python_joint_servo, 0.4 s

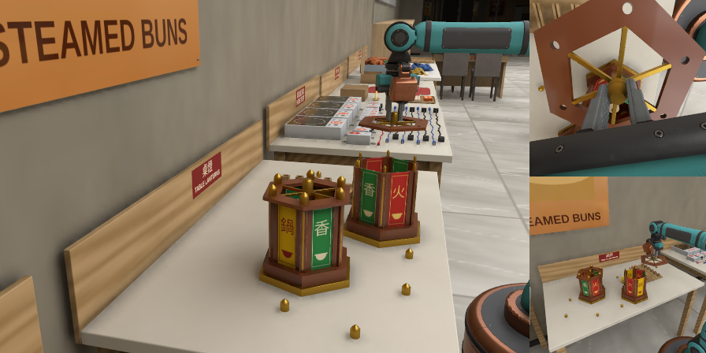R joints -6 -9 98 0 90 -102, 561 55 298, 0 -1 -100, -95 -32 1, 23. Camera 417 1602 580, 32 -90 -29, -94 -33 0
arm.servo_j([-0.113, -0.153, 1.718, -0.008, 1.579, -1.785])
arm.gripper.move(0.023)

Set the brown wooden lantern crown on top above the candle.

arm.servo_j([-0.352, -0.105, 1.672, 0.001, 1.578, -1.619])
arm.gripper.move(0.000)
